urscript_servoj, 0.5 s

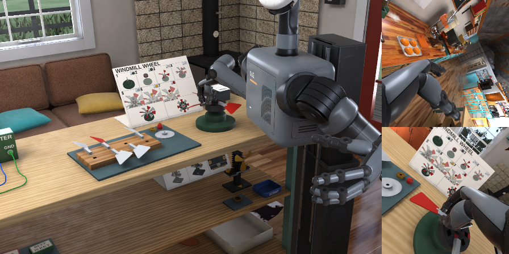R joints -36 10 61 132 29 -81 20, 126 -647 131, 3 -2 -100, 41 -91 3, 6, tips 17 35 123, 25 58 125, 6 57 124, -14 43 57. L joints -44 17 83 124 -70 65 -117, 235 530 408, 89 -45 -1, -42 -84 34, 96, tips 17 13 122, 29 -106 124, 6 -107 125, -18 -107 121. Torso joints 679. Base. Camera 623 1164 772, -21 -90 -38, -97 24 -3
servoj([-0.6363, 0.1771, 1.0644, 2.3053, 0.5108, -1.4056, 0.3526]) # right
rq_move(238) # right
set_thumb([0.017, 0.035, 0.123]) # right
set_index([0.025, 0.058, 0.125]) # right
set_middle([0.006, 0.057, 0.124]) # right
set_ring([-0.014, 0.043, 0.057]) # right
servoj([-0.7626, 0.2934, 1.4403, 2.1669, -1.2296, 1.1260, -2.0417]) # left
rq_move(0) # left
set_thumb([0.017, 0.013, 0.122]) # left
set_index([0.029, -0.106, 0.124]) # left
set_middle([0.006, -0.107, 0.125]) # left
set_ring([-0.018, -0.107, 0.121]) # left
set_torso([0.679])
set_base([0.000, 0.000, 0.0000])

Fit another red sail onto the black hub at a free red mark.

servoj([-0.6356, 0.1735, 1.0614, 2.3020, 0.5079, -1.3996, 0.3498]) # right
rq_move(255) # right
set_ring([-0.013, 0.043, 0.056]) # right
set_base([0.000, 0.000, 0.0003])
